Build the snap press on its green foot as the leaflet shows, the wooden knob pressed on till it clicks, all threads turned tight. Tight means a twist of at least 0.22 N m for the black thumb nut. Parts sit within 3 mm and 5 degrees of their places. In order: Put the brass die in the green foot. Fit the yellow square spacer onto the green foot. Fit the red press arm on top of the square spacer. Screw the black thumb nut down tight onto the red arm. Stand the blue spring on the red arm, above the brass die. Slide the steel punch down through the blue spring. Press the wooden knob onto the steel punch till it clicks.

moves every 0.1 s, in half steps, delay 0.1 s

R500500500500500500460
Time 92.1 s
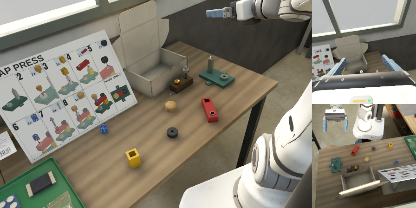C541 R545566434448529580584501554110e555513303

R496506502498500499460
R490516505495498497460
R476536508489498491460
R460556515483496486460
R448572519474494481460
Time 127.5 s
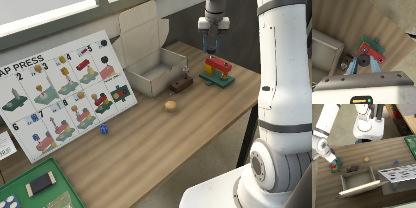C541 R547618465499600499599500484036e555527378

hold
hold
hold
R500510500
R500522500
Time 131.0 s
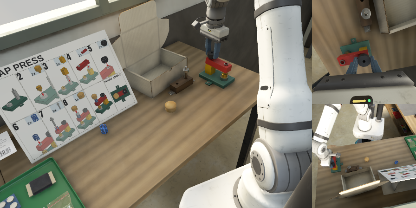C541 R548625467501600500453500588036e555529381

R498506499501614503500
R498506499501616503500
R498506499499616502500
R498506499500614500500
R497506501500614500500
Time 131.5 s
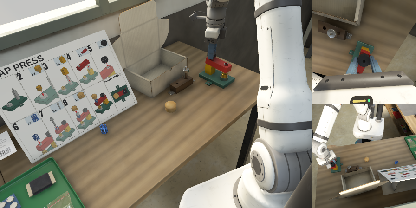C541 R548625466500600500547500588036e555529381

R497506501500614500500
R499506502500608500500
R499506502500572500500
hold
hold
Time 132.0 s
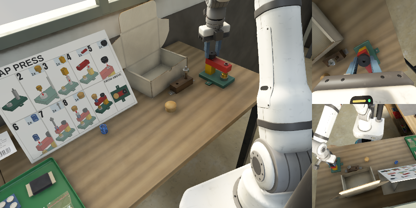C541 R548625466500600500596500528036e555529381

hold
R499504502500500500510
R499502502500500500511
hold
R500500500
hold
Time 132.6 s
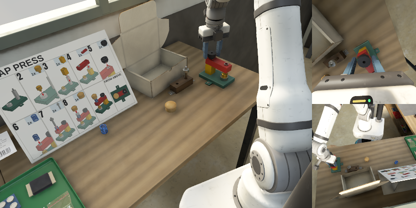C541 R548626466500600500596500527047e555529381

R500498500500494500500
R500500500500458500500
R500500500500416500500
R501500498500392500500
R500500500500386500500
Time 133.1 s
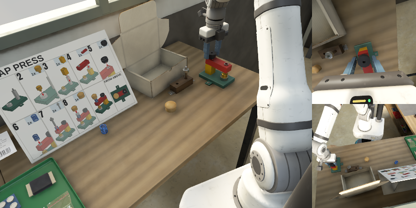C541 R548626466500600500580500561047e555529381

R500500500500386500500
R500500500500386500500
R500498500500386500500
R500498500500386500500
R500500500500386500500
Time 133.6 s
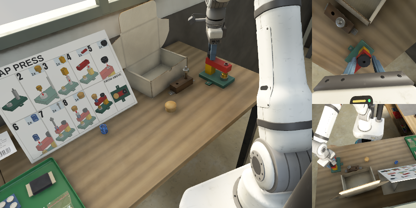C541 R548625466500600500484500599047e555529381

R500500500500388500500
R501500498500388500500
R501500498500386500500
R500500500500386500500
R500500500500386500500
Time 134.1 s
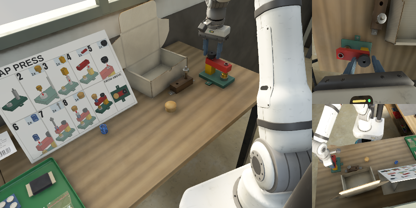C541 R548626466500600500414500550047e555529381

R500500500500386500500
R500500500500386500500
R500500500500386500500
R500500500500386500500
R500500500500386500500
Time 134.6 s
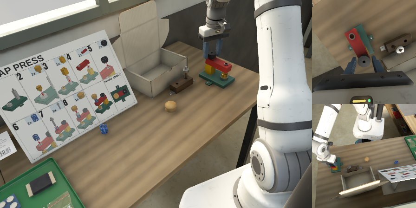C541 R548626466500600500415500447047e555529381

R500498500501386498500
R500500500501386498500
R501498498500388500500
R500500500500388500500
R500500500500386500500
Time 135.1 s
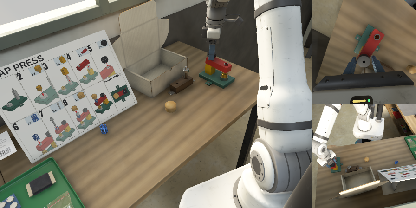C541 R548626466500600500486500401047e555529381

R498500499500386500500
R500500500500386500500
R500500500500386500500
R500500500500394500500
R500498500500430500500
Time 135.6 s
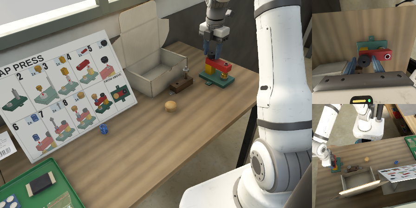C541 R548626466500600500575500434047e555529381

hold
R501500498502494501500
R501500498500500500477
R500500500500500500500
hold
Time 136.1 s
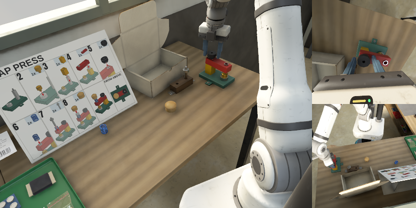C541 R548625466500600500587500451047e555529381

hold
hold
hold
R500498500500508500500
R500498500500544500500
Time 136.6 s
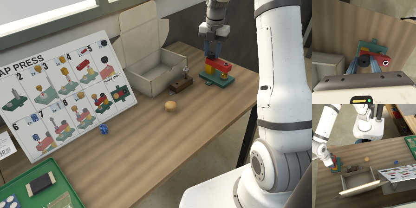C541 R548626466500600500587500451036e555529381

R500498500500584500500
R500498500500608500500
R500498500500614500500
R500498500500614500500
R500498500500614500500
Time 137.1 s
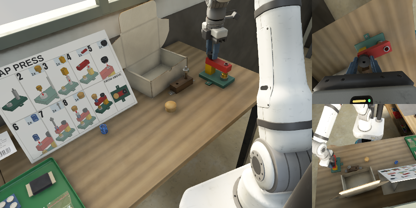C541 R548626466500600500519500402036e555529381

R500498500500614500500
R500498500500614500500
R500498500500614500500
R500498500500614500500
R500498500500614500500
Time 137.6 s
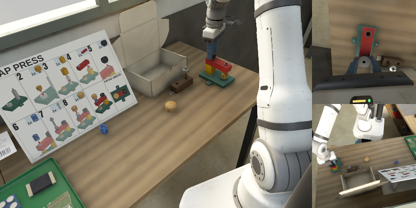C541 R548626466500600500436500423036e555529381

R500498500500614500500
R500498500500614500500
R500498500500614500500
R500498500500614500500
R500498500500614500500
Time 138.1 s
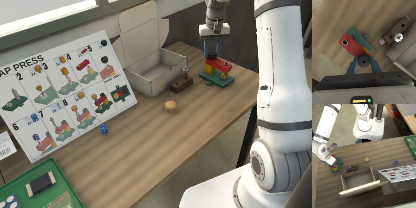C541 R548626466500600500401500510036e555529381

R500498500500614500500
R500498500500614500500
R500498500500614500500
R500498500500614500500
R500498500502614501500
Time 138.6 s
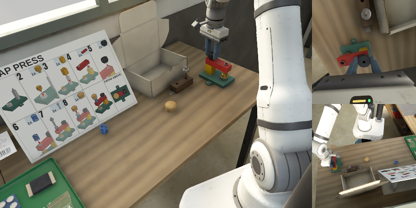C541 R548626466500600500453500588036e555529381

R500498500502614501500
R500498500500614500500
R500498500500614500500
R500498500502614501500
R500498500500614500500
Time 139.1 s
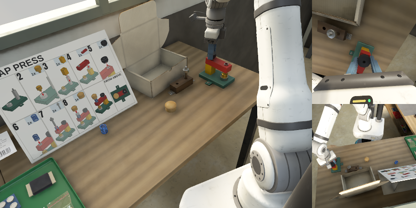C541 R548626466500600500556500583036e555529381

R501498498500614500500
R501496498500606500500
R501496498500570500500
R501496498500530500500
hold
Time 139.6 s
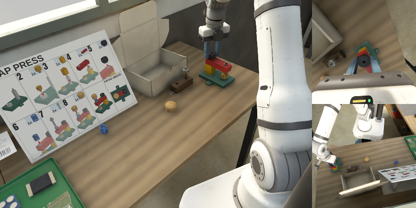C541 R548626466500600500596500527036e555529381

hold
R501496498500500500511
hold
hold
hold
R500502500500492500500
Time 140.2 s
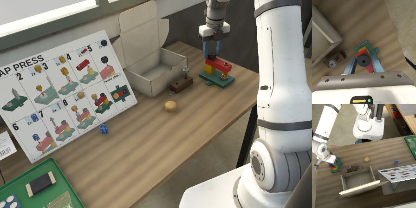C541 R548625466500600500596500527047e555529381

R500502500500456500500
R498500499500416500500
R500500500500392500500
R500500500500386500500
R500500500500386500500
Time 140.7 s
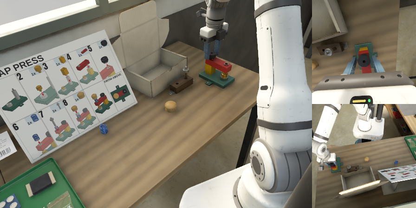C541 R548626466500600500566500575047e555529381

R500498500500386500500
R500498500500386500500
R500500500500386500500
R500500500500388500500
R500500500500388500500
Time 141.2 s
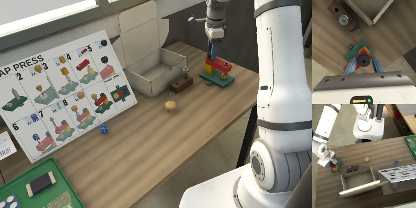C541 R548626466500600500484500599047e555529381

R500500500500386500500
R500500500500386500500
R500500500500386500500
R500498500500386500500
R501498498500386500500
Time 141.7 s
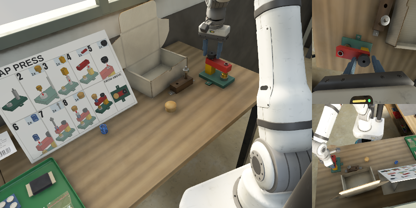C541 R548626466500600500409500542047e555529381

R501500498500386500500
R500500500500386500500
R500500500500386500500
R500500500500386500500
R500500500500386500500
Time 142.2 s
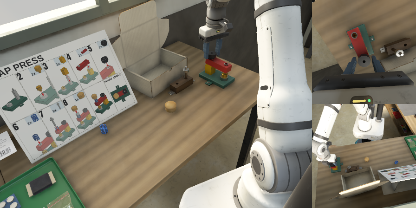C541 R548626466500600500420500440047e555529381

R500500500500386500500
R500498500500388500500
R498498499500388500500
R500498500500394500500
R500500500500428500500
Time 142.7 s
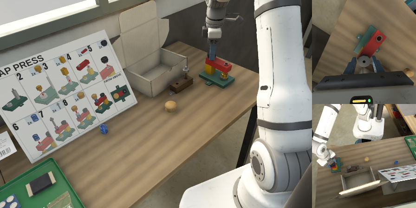C541 R548625466500600499496499400047e555529381

hold
hold
R501500498502500501477
hold
hold
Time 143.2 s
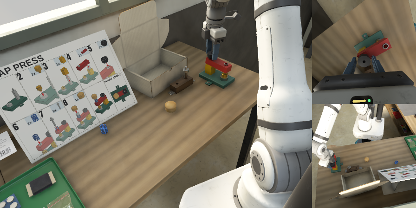C541 R548626466500600500527500404047e555529381

hold
hold
hold
R498500499498508499500
R498500499498544499500
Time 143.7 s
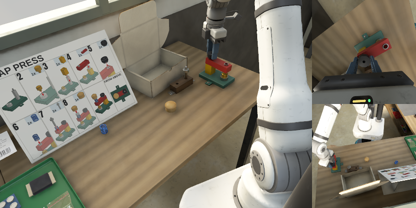C541 R548626466500600500526500403036e555529381

R498500499500584500500
R498500499500608500500
R498500499498614499500
R500500500497614501500
R500500500499614502500
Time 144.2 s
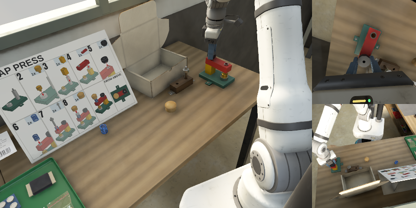C541 R548626466500600500453500412036e555529381

R500500500499614502500
R500500500499614502500
R500500500499614502500
R500500500499614502500
R500498500499614502500
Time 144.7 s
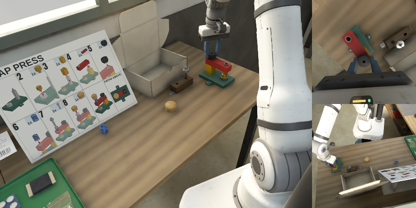C541 R548626466500600500400500490036e555529381

R500498500499614502500
R500498500499614502500
R500498500502614501500
R500498500502614501500
R500498500502614501500
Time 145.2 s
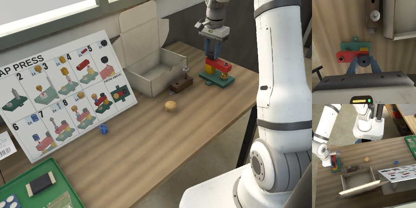C541 R548626466500600500437500577036e555529381

R500498500502614501500
R500498500502614501500
R500498500502614501500
R500498500502612501500
R500498500502612501500
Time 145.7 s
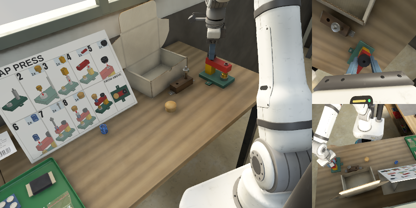C541 R548626466500600499529500596036e555529381

R501498498502614501500
R501498498500614500500
R501498498500606500500
R501498498500570500500
R501498498500530500500
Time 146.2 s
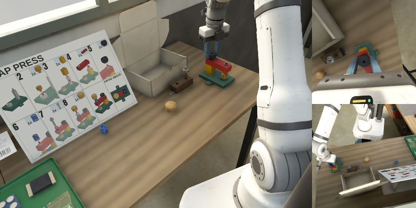C541 R548626466500600500595500530036e555529381

hold
hold
R501498498500500500511
hold
hold
hold
